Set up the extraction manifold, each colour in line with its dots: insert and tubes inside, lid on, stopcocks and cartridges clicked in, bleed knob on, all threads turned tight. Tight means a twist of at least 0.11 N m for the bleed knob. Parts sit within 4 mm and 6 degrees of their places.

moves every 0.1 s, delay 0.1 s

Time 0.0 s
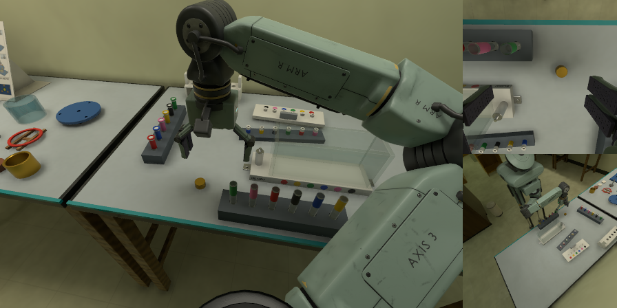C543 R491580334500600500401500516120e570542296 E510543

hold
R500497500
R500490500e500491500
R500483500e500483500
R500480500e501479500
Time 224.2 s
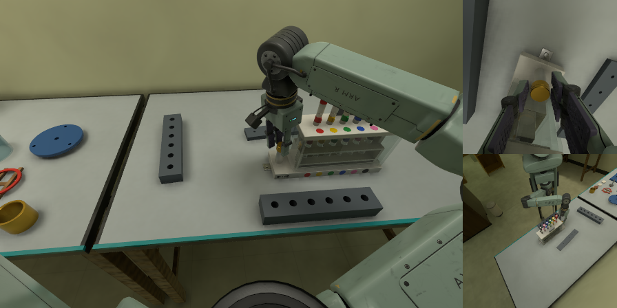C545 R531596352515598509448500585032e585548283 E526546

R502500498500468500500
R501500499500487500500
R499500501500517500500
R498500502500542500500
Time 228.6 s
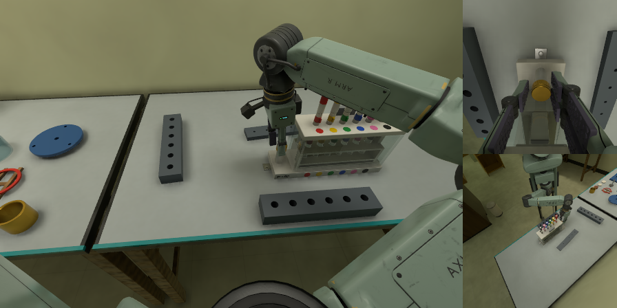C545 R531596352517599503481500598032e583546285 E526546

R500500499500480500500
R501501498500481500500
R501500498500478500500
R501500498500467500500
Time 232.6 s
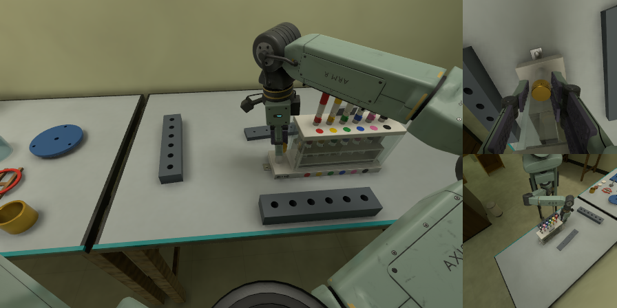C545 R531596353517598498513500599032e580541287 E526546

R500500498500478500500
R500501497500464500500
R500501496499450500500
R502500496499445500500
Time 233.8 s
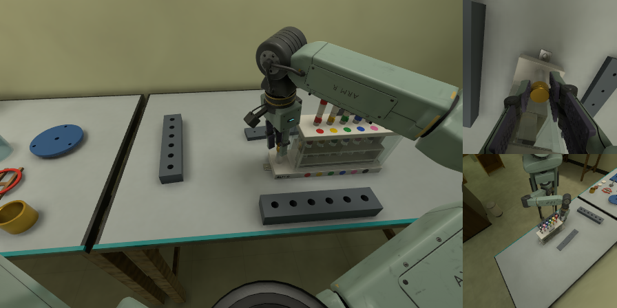C545 R531596352516599506468500595027e584547283 E526546

R502500503500553500500
R502500501500536499500
R501500499500514499505
R501500496500485500500
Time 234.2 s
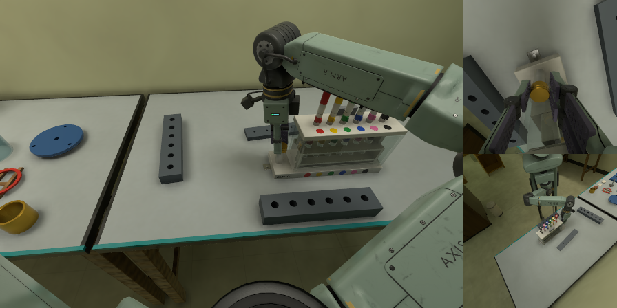C545 R531596354517599495529500596027e579540287 E526546

R500500495499463500500
R500500497500462499500
R499500498500473500500
R500500498500479500500
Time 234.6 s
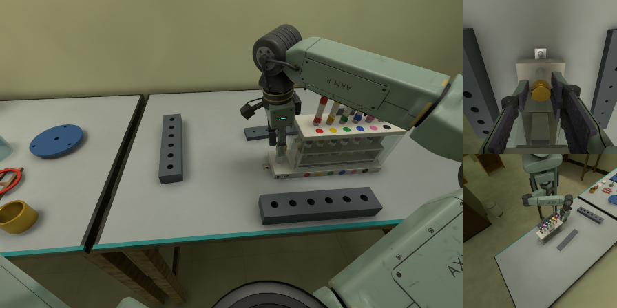C545 R531596352517598503484500599032e582544285 E526546

R501500498499480500500
R501500499500481500500
R500500499500479500500
R501500498500468500500
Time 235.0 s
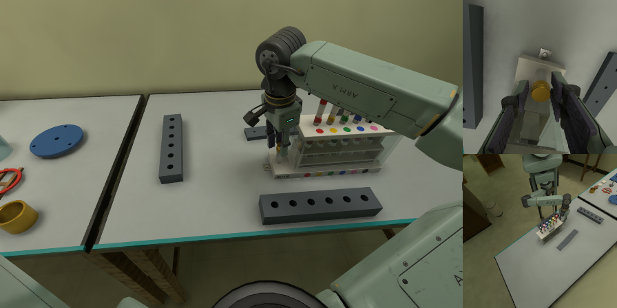C545 R531596352516598507460500592032e584546283 E526546

R502500497500460500493
R502500498500468500500
R501500499500484500500
hold
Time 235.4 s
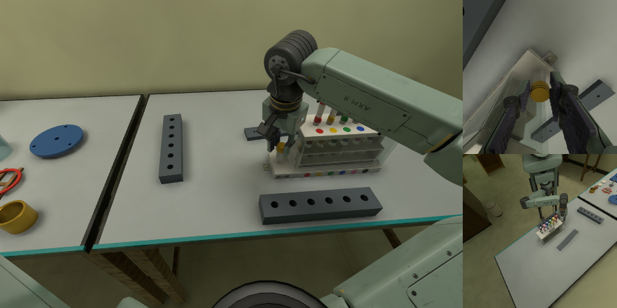C545 R531596351511598514424499565028e587552280 E526546

hold
R500500500499500500497
R500500500499500500497
hold
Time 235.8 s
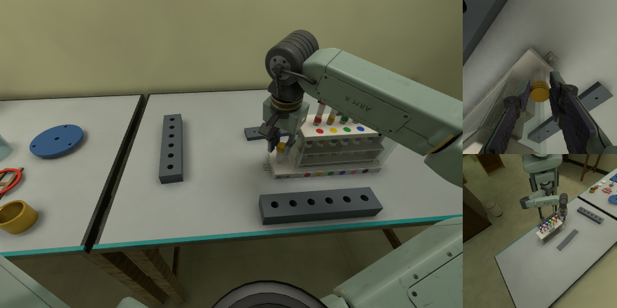C545 R532596351511599513423500564027e588552280 E526546

hold
R499500501500521499500
R498500502500543499500
R498500503500556500500
R499500503500556500500
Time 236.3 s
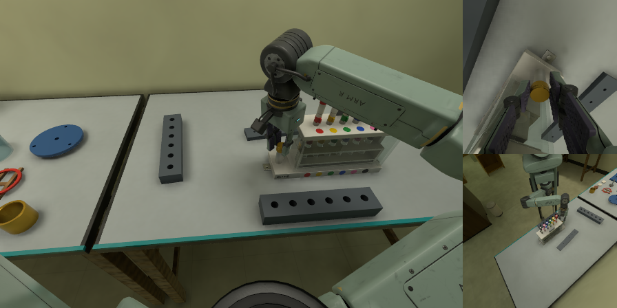C545 R531596351514598510444500583027e585548282 E526546

R500500502500542500500
R501500501500527500500
R501500500500519500500
R501500499500517500500
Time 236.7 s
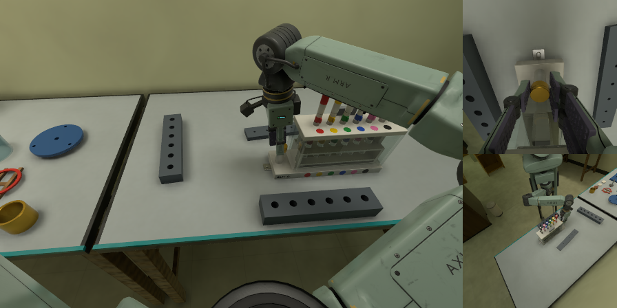C545 R531596353517599500501500600027e581542286 E526546

R501500499500517499500
R501500499500516499500
R501500499499511500500
R501500498499506500500
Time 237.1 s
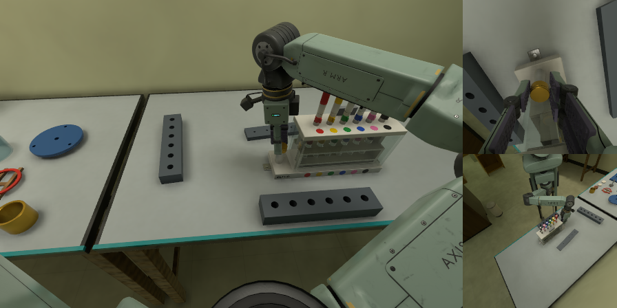C545 R531596354517598496525499597027e579540287 E526546

hold
R501500498500501500500
R500500500500500500500
hold
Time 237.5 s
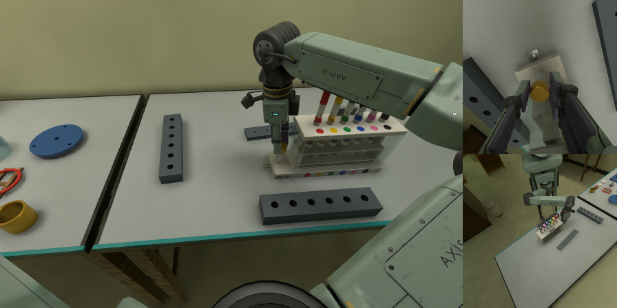C545 R531596354516599495530500595027e579540287 E526546

hold
hold
hold
R501500498500489500504
R502500497500478500500
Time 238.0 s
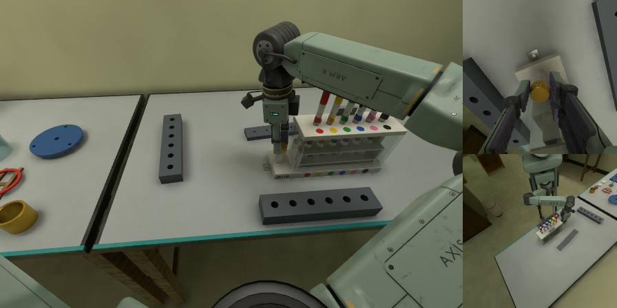C545 R531596354516599495529500596028e579540288 E526546

R501500497500472500500
R500500497500472500500
R500500498499472500500
R501500498500474500486
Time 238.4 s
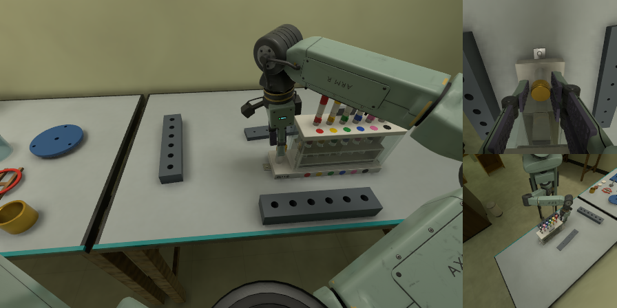C545 R531596352517599502490500600032e581543285 E526546

R501500499500484500500
R500500499500492500500
hold
R499500499500502500500
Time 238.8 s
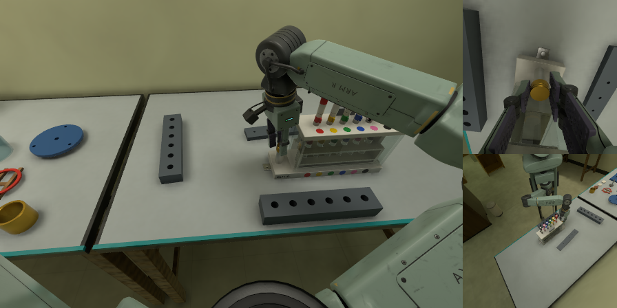C545 R531596352516599506470500595027e583545284 E526546

R499500499500507500500
R499500500499510500500
R499500500499512500500
R499500500500512500500
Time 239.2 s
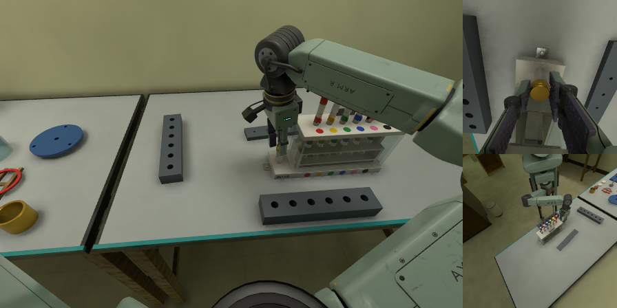C545 R531596353517598504479500598027e583544284 E526546

R499500500500512500500
R499500500500510500500
R499500499500506500500
hold
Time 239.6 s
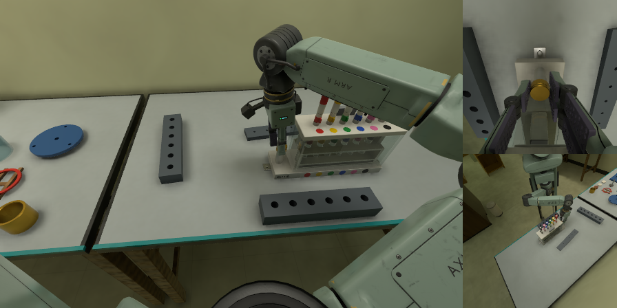C545 R531596353518598501492500600026e581543285 E526546

hold
R499500499500502500500
R499500499500503501500
R499500499500505501500
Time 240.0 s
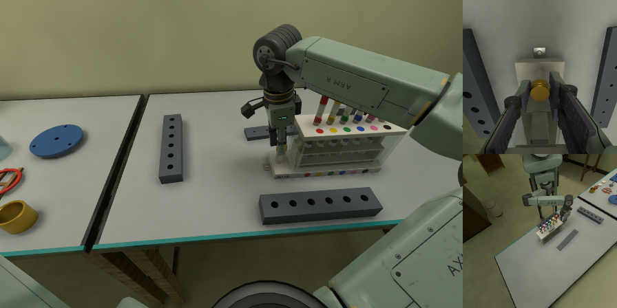C545 R531596353518598501494500600026e581543286 E526546

R499500499500507500500
R499500500500509500500
R499500500500509500500
R499500500500508500500
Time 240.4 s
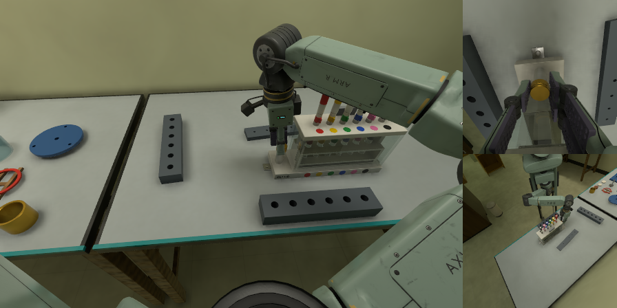C545 R531596353518598499503500600026e581542286 E526546

R499500500500507500500
hold
hold
hold
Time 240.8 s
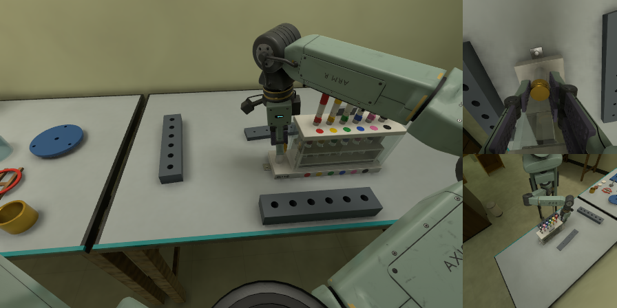C545 R531596353518598498510500599026e580541287 E526546

R499499499500502501500
R499499499500503501500
R499500499500505500500
R499500500500507500500
R499500500500509500500
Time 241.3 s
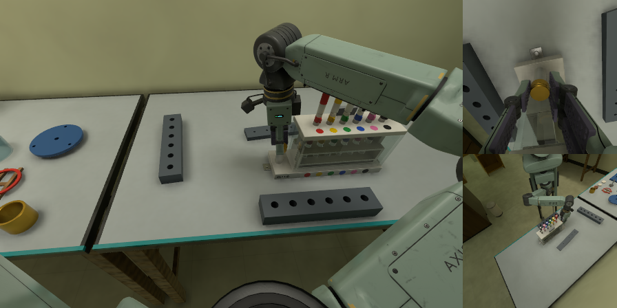C545 R531596353517598498513500599026e580541286 E526546

R499499500500509500500
R499499500500509500500
R499499500500507500500
R499499500500505500500
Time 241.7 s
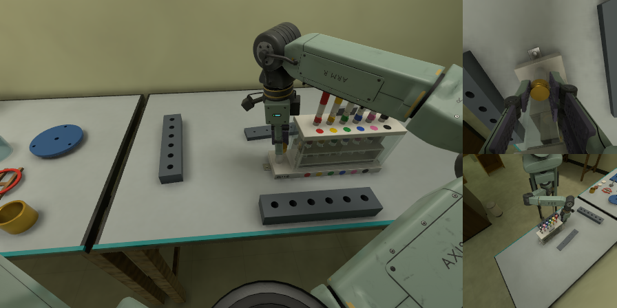C545 R531596353517598496524500597026e579540287 E526546

hold
hold
R499500498500479501510
R499500496500457501506
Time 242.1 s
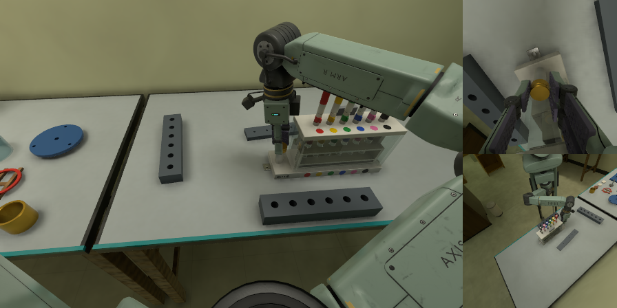C545 R531596353517598495528500596026e579540287 E526546

R500500495500445500500
R501500496500443500500
R502500496500444500500
R503500497500450500492
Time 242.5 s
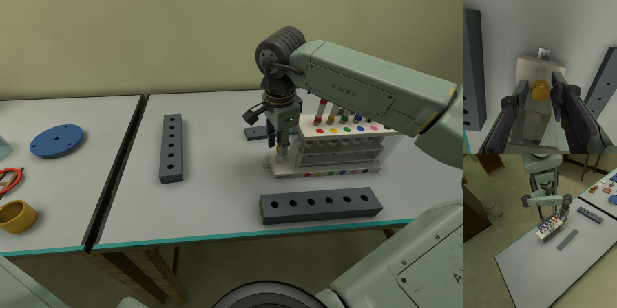C545 R531596352516599507459500591032e584547283 E526546

R502500498500467499500
R501500499500484499500
R501500499499495500500
hold
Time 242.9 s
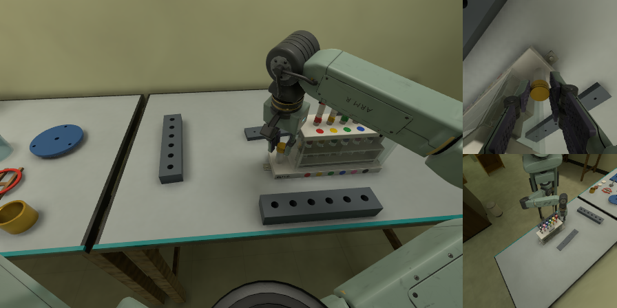C545 R532596351511598515420500560028e588553279 E526546

hold
R499500500500523500500
R498500502499546500500
R498500503499558499500
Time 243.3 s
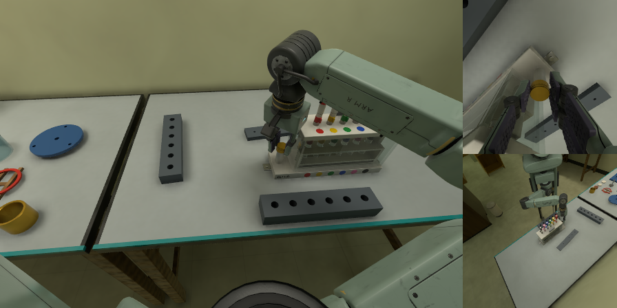C545 R532596351511598513426499567027e588552280 E526546

R499500503500558499500
R500500502500544499500
R501500501500530500500
R501500500500522500500
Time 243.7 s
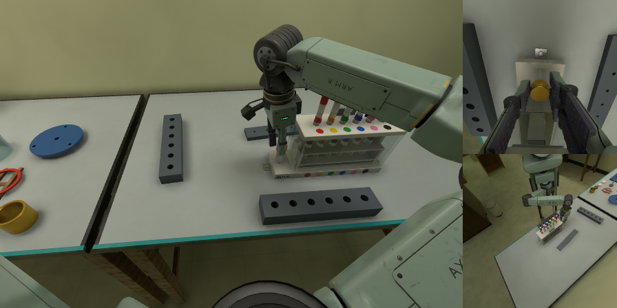C545 R531596353517598501490500600027e582543285 E526546

R501500500500520500500
R501500500500519499500
R501500500500518499500
R501500500500514499500
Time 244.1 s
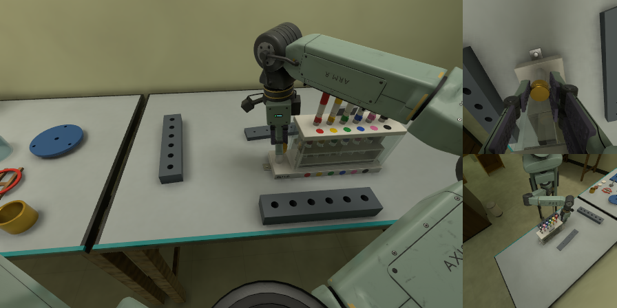C545 R531596353517599497518500598027e580541287 E526546

R501500499500507500510
R501500498500497500504
R501500498500488500500
R500500499500483500500
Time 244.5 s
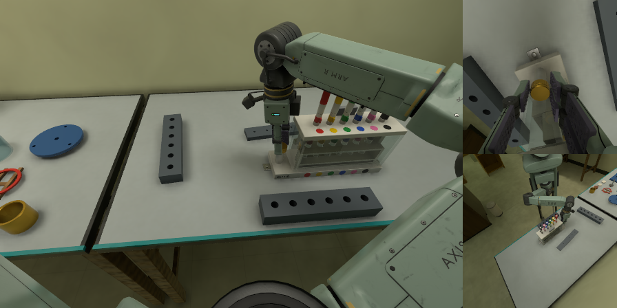C545 R531596353516599495528500596032e579540287 E526546

R499500499500482500500
R500500498500481499500
R500500498500478500500
R500500497500464500500
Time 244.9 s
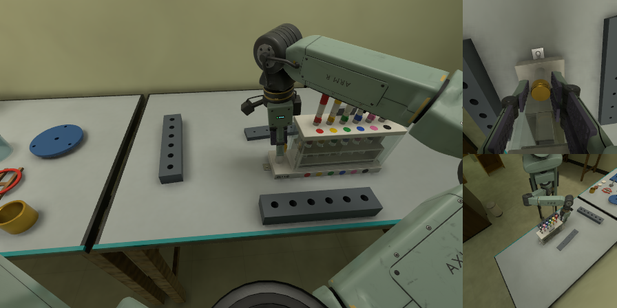C545 R531596353517598500502500600032e581542286 E526546

R501500497500450500500
R502500496500445500500
R503500497499447500493
R502500498500466499500
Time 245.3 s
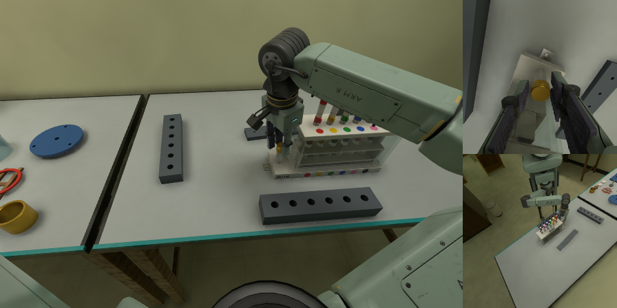C545 R532596351514598510443499582032e586549281 E526546

R501500499500487499500
R500500500499518500500
R498500502499542500500
R498500503499557500500
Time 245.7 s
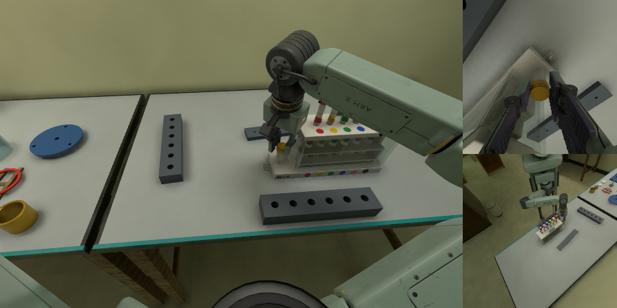C545 R532596351511598513427499568027e587551280 E526546

R499500503500560500500
R500500503500559500500
R501500503500553499500
R501500501500536499500
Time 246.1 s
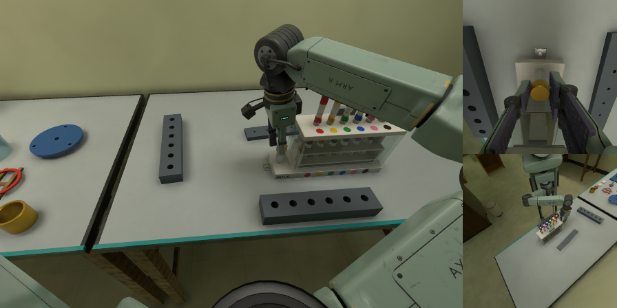C545 R531596353517599500498500600027e581543286 E526546

R501500500500517500505
R501500498500498500500
R500500498500488500500
R499500499500482500500
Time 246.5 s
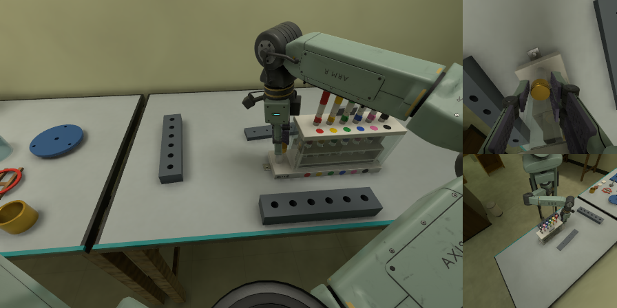C545 R531596353516599495528500596032e579540287 E526546

R500500499500482500500
R500500499500481500500
R500500498500479500500
R500500497500465500500
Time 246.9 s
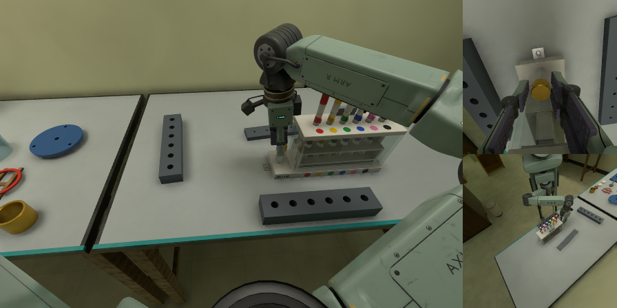C545 R531596353517599500502500600032e581542286 E526546

R501500496500450500500
R502500496500444500500
R502500497500448500493
R502500498500465499500
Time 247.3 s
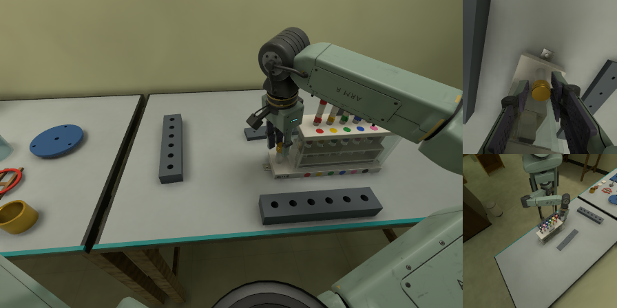C545 R532596351514599510443500582032e586549282 E526546

R501500500500488499500
R500500500499517500500
R499500502499542500500
R499500503499556500500
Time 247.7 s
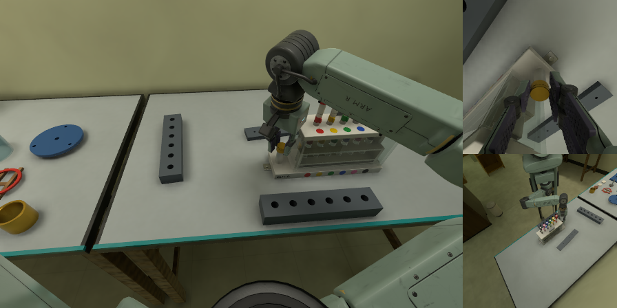C545 R532596351511599513427499568027e587551280 E526546

R500500504500559499500
R501500503500546499500
R502500501500531499500
R502500500500522500500
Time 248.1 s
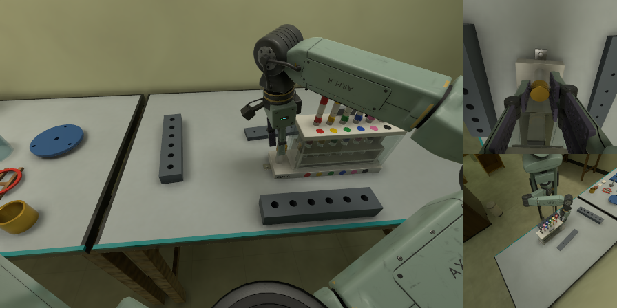C545 R531596353517599502490500600027e582543285 E526546

R502500500500519499500
R501500500499519499500
R502500500499518499500
R502500499500514499500
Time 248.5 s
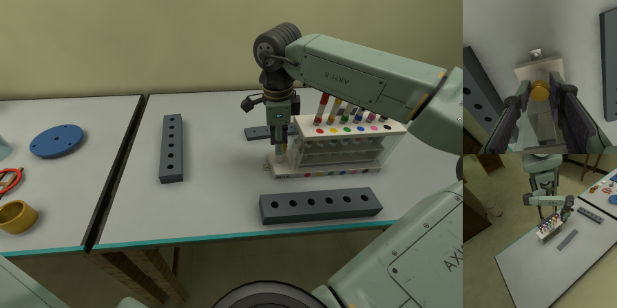C545 R531596353517599497518500598027e580541287 E526546

R501500499500506500505
R501500497499483500500
R501500495499462500500
R500500496500461499500
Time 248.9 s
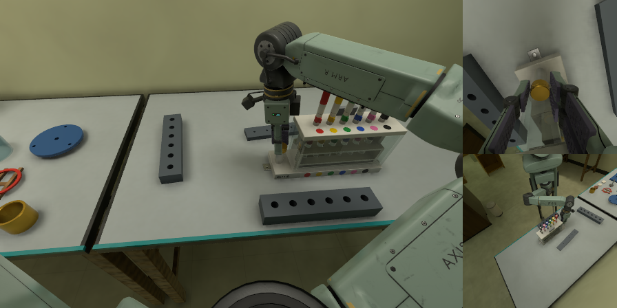C545 R531596353516599497519500598031e580541287 E526546

R500500498500472499500
R500500498500479500500
R500500499500480500500
R500500499500480500500
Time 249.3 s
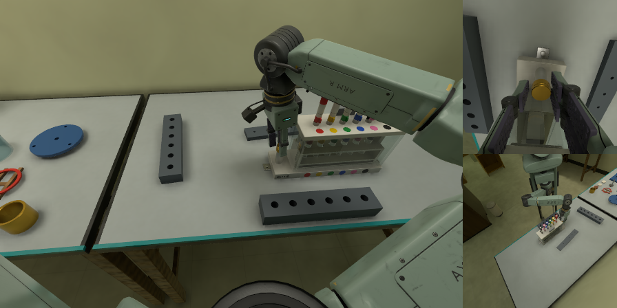C545 R531596352517598506471500596032e584545283 E526546

R500500498499478500500
R502500498499467500500
R503500498500458500493
R502500498500468500500
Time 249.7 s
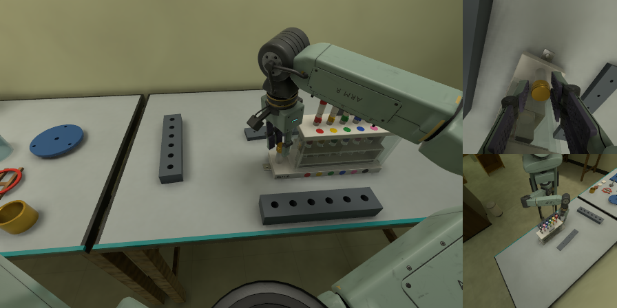C545 R532596351514598510441500581032e586549282 E526546

R501500499500487500500
R499500500499517500500
R498500501499542500500
R498500503499557500500
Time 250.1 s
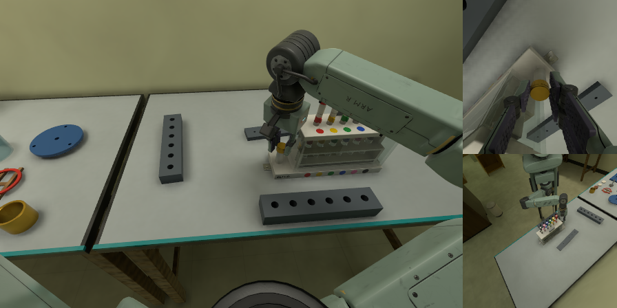C545 R532596351511598513427499568027e587551280 E526546

R499500503500561500500e484480516
R500500503500561499500
R501500503500553499500
R501500501500536500500
